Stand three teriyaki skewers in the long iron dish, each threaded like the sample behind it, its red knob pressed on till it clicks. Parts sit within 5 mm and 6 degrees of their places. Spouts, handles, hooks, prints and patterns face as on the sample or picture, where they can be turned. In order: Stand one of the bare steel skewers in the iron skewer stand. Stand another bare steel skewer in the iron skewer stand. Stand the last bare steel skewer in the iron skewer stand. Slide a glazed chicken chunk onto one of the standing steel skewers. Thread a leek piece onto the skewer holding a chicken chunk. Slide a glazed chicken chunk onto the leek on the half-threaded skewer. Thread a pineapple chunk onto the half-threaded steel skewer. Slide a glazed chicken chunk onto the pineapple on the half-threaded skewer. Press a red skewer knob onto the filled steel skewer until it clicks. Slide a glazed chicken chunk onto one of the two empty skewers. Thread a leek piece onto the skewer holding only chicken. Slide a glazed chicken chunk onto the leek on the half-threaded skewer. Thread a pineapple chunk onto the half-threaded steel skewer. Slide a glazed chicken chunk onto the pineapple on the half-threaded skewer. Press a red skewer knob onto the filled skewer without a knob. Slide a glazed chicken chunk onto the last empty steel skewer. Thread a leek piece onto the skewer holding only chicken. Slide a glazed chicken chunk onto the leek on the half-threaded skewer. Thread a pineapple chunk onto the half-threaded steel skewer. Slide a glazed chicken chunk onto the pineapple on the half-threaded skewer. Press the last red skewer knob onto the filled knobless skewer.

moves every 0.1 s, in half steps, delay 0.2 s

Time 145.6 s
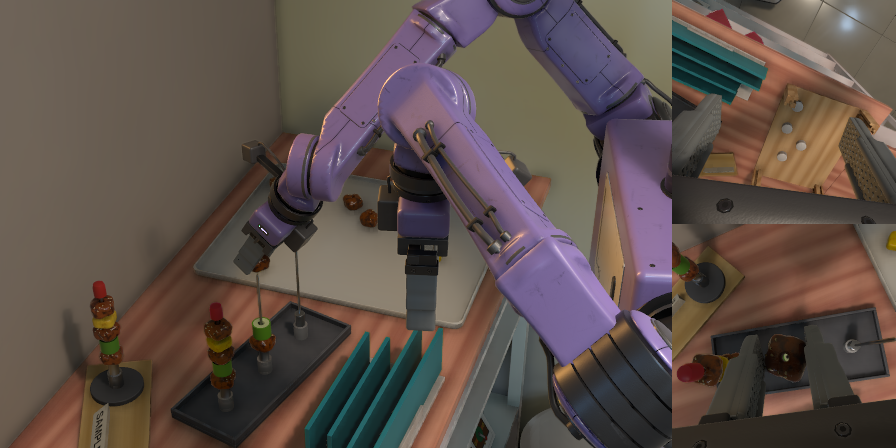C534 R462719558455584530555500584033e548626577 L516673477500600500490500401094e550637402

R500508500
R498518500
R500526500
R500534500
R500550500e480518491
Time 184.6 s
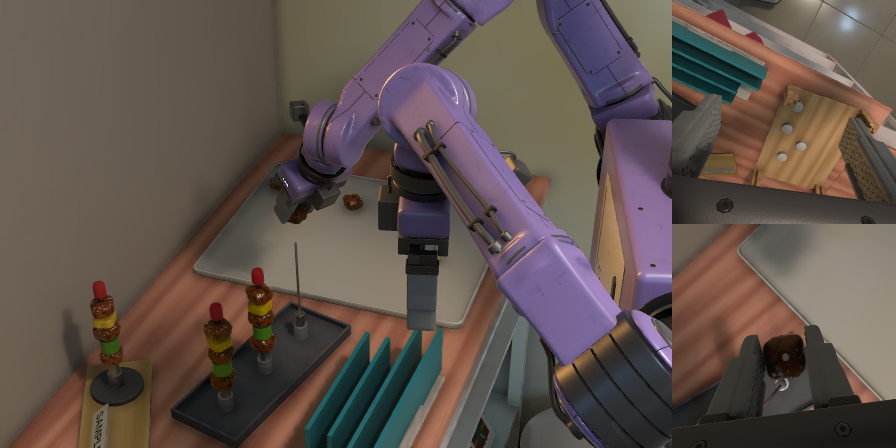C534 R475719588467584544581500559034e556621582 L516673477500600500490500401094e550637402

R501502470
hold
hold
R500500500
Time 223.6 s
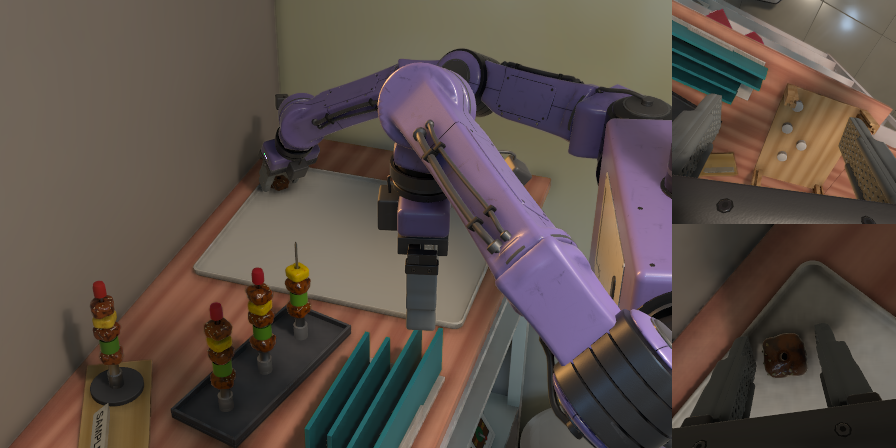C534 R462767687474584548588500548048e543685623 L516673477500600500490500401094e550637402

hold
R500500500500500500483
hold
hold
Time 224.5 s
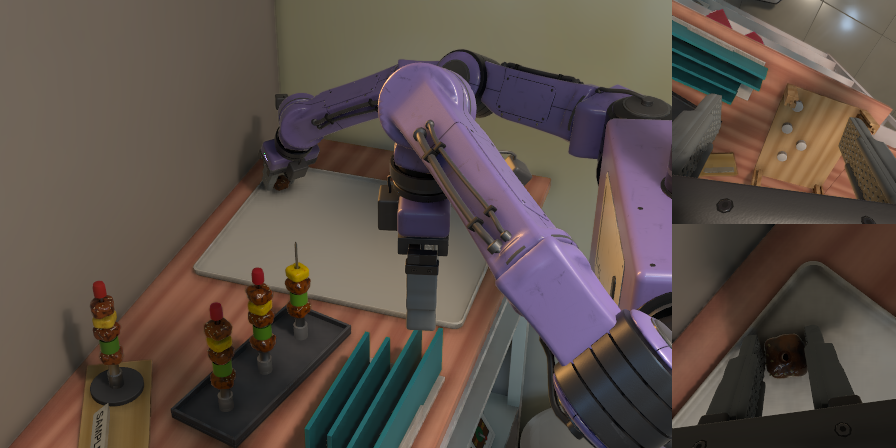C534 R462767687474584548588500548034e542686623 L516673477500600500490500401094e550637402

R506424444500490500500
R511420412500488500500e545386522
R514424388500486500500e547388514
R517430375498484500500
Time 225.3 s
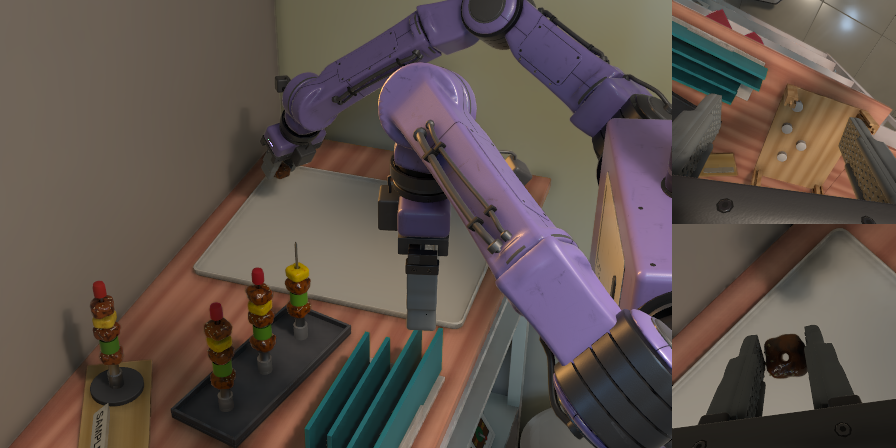C534 R465746663468584544581500559034e552659626 L516673477500600500490500401094e550637402

R518442361500484498500e525434475
R518444361500482500500e523440471
R518446361500482500500e519442467
R518448359500482500500e515446463
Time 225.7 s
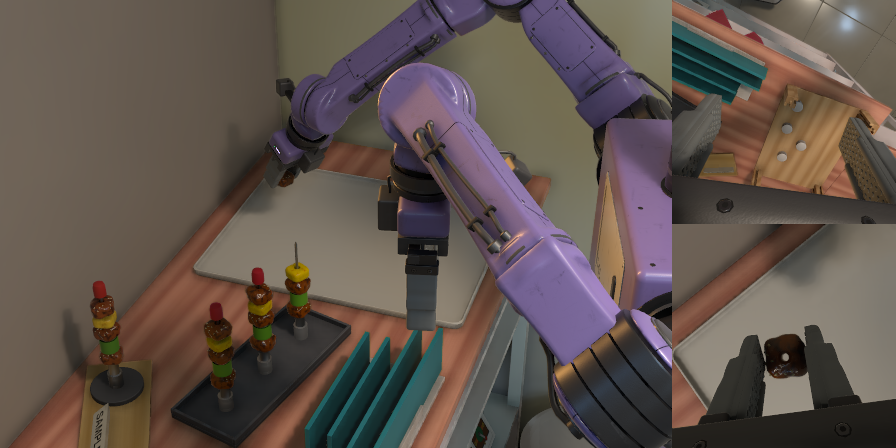C534 R467736639463584541575500567034e558644622 L516673477500600500490500401094e550637402

R518446359500482498500e512448460
R518448357500482498500e508450456
R518448357500482498500e506454454
R518452357498482500500
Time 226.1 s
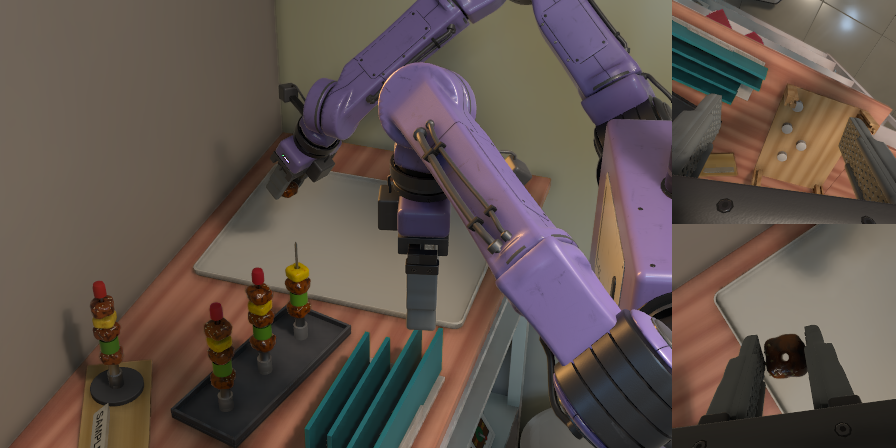C534 R470728617460584537568500574034e560636616 L516673477500600500490500401094e550637402

R518456357498482500500
R518464361500484500500
R515474366500484498500e488470443
R514486386500486498500e486480451
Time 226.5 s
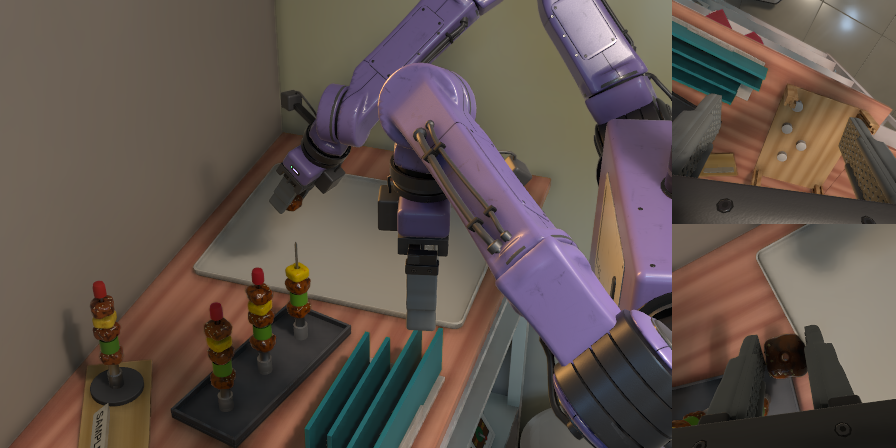C534 R473720595456584533561500580034e560629608 L516673477500600500490500401094e550637402

R510496410e485488463
R508502444498492500500
R503502472498496500500
hold
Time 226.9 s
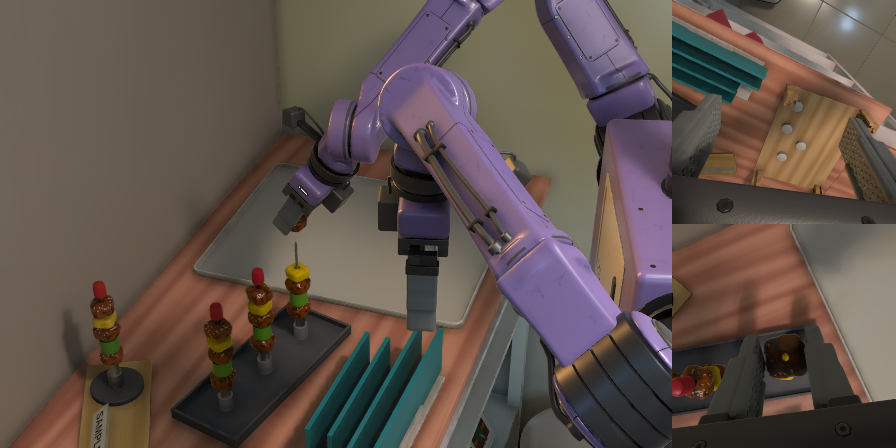C534 R475719580455584531556499583034e559626602 L516673477500600500490500401094e550637402

R500500498
hold
hold
R500508498
R500516498
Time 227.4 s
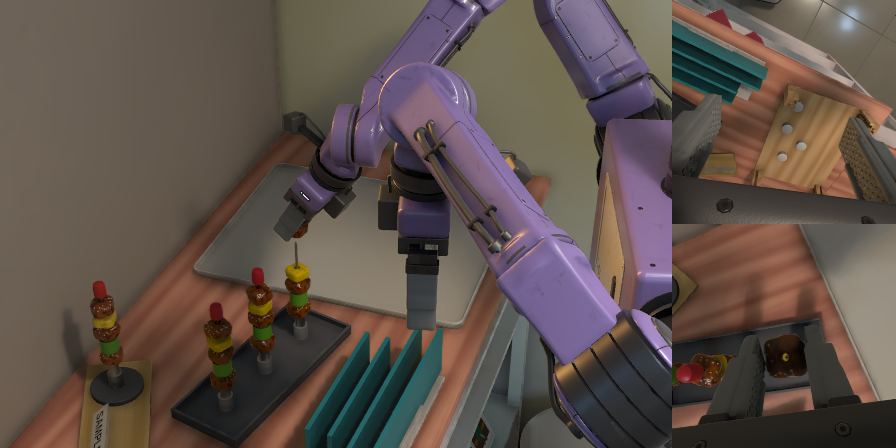C534 R475719578455584529555500584034e558626600 L516673477500600500490500401094e550637402

R500524500
R500530500
R500544500
R500556500
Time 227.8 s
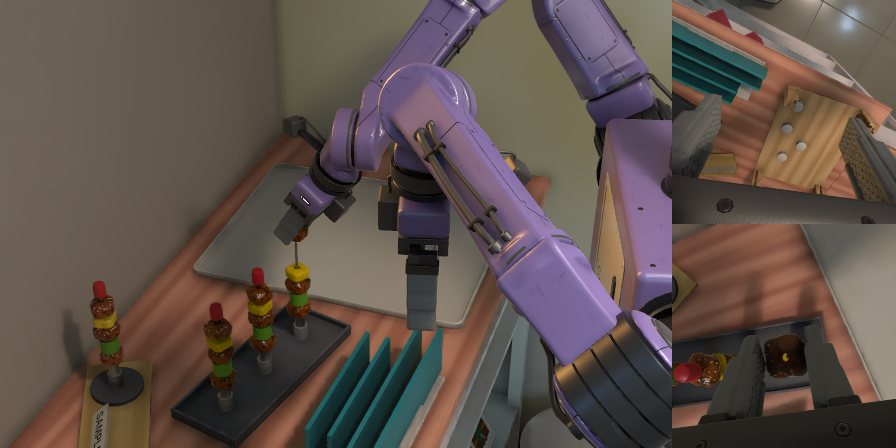C534 R475721577455584530555500584034e556627599 L516673477500600500490500401094e550637402

R500562500
R500562500500500500500
R500546502
R500530502
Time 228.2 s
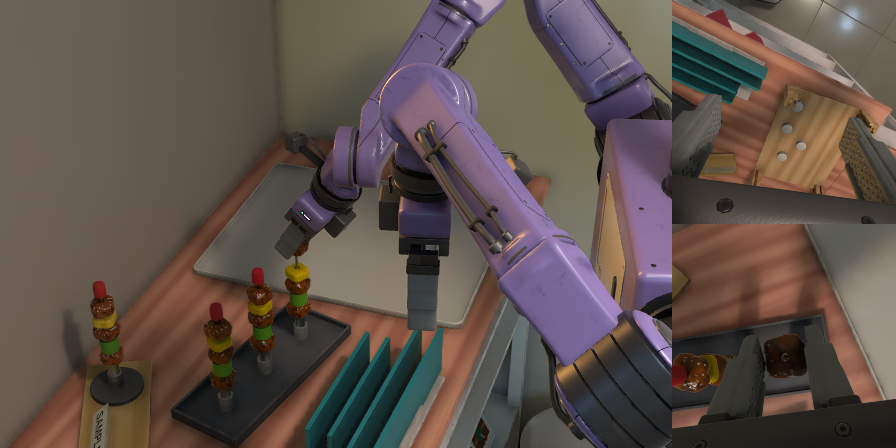C534 R475728577454584530555500584034e553628598 L517673477500600500490500401094e550637402

Re492508504
hold
hold
hold
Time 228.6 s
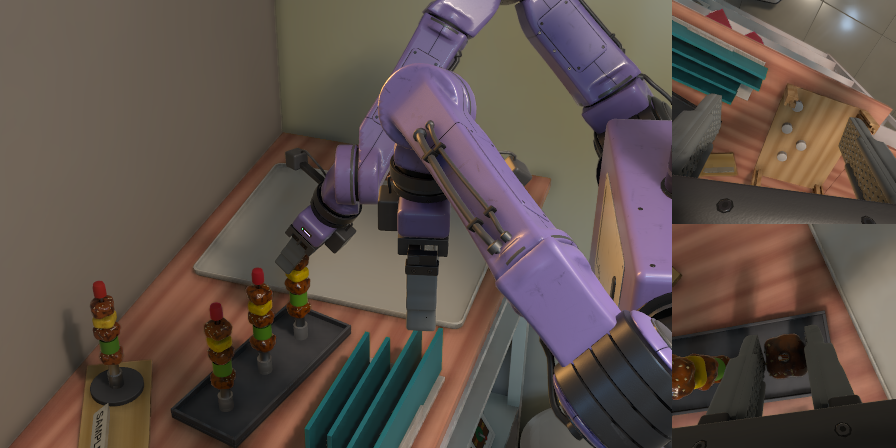C534 R475733578454584530555500584034e550630596 L516673477500600500490500401094e550637402

R500504500500500498519
hold
hold
hold
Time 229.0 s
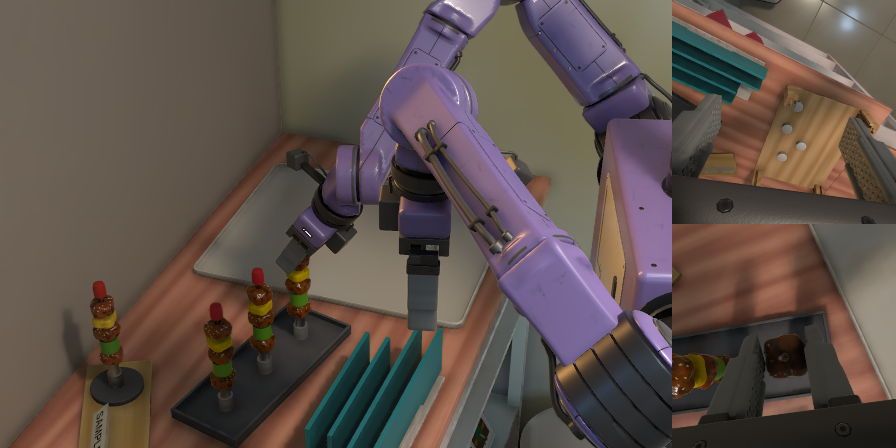C534 R475733577454584530555500584035e550630597 L517673477500600500490500401094e550637402

R502496500
R512488492
R527478483
R545466476500508500500
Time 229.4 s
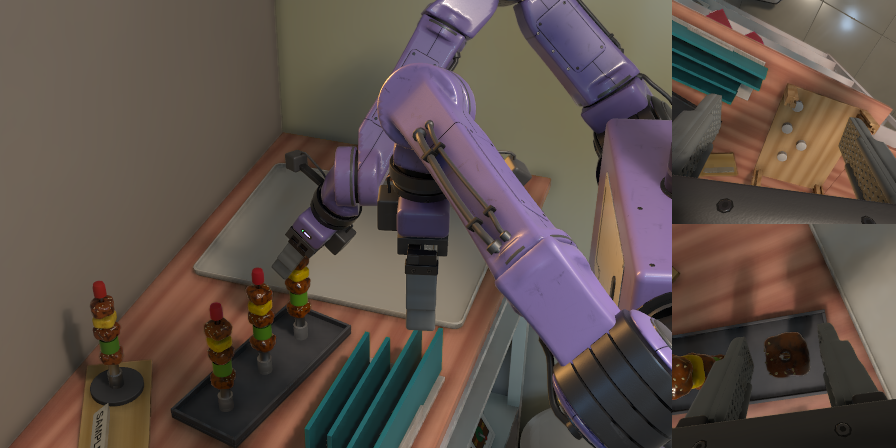C534 R475734577455584530555500584053e550630597 L516673477500600500490500401094e550637402

R559460474500516500500
R566464499500530500500
R565474531500540500500e541470488
R562488558500548500500e534478497
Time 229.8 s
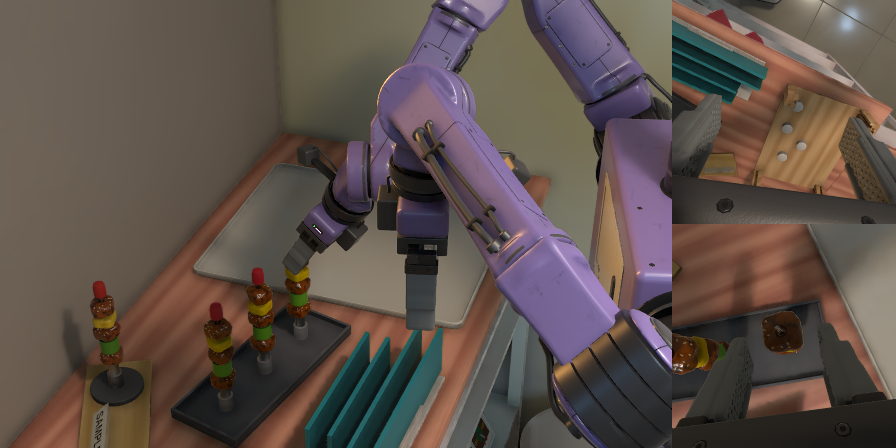C534 R481729575455584531557500582053e554626595 L516673477500600500490500401094e550637402

R559498572500550500500
R559506578500552500500
R557510578500550500500
R559514576500550498500
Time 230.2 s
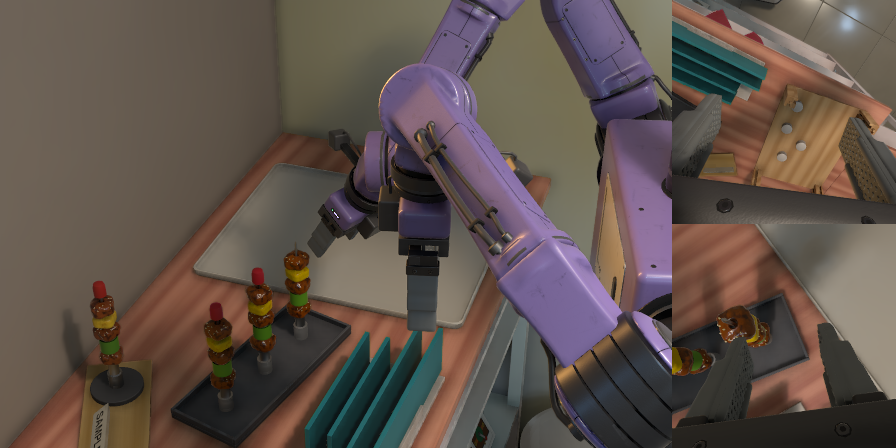C534 R491726581463584540574500567053e560622593 L516673477500600500490500401094e550637402

R559514574500550500500
R561518574500552498500e508496500
R559520574502552500500e504498502
R559522572502552500500
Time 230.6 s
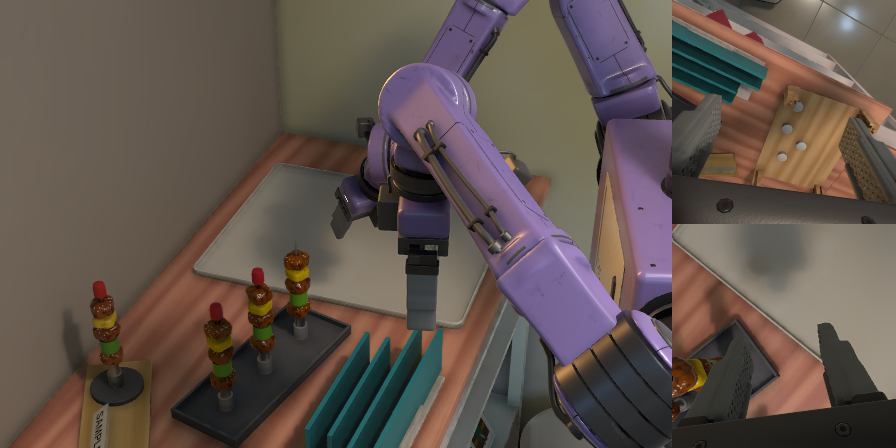C534 R500728593476584548590500544053e563620593 L516673477500600500490500401094e550637402

R559522572502550500500
R561522570500550498500
R561522570500550498500
R561522568500550500500
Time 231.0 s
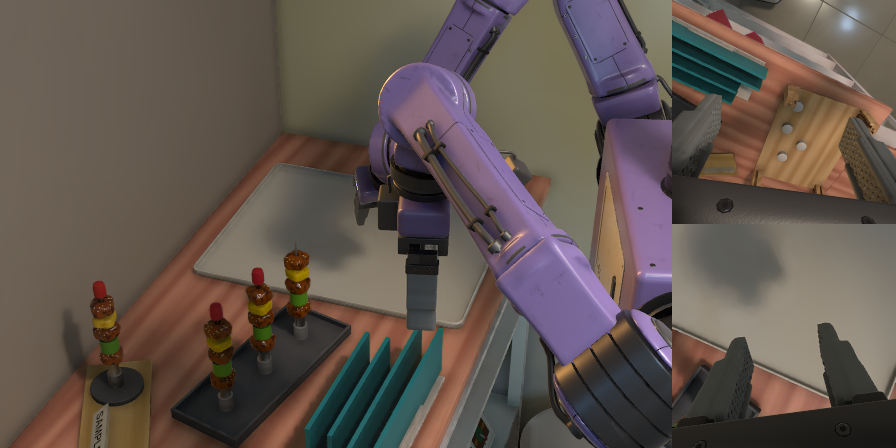C534 R509732605490584554598500517053e564620593 L516673477500600500490500401094e550637402

R561524570500550500500e497508518
R561524570500550500500e497510522
R561524568500552500500e495512526
R561524568500552500500e495514524
